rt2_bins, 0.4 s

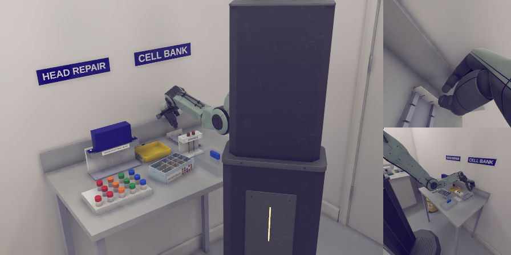R 614 496 73, 35 -16 -92, 72 68 16, 0, tips 19 43 148, 21 70 150, 8 52 90, -14 48 80. Base. Camera -1081 -27 821, 89 23 -40, 23 -97 -4

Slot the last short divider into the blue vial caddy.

0 131 128 118 128 128 125 255 128 128 128 128 128 128 128 128 128 128 128 128 128 128 128
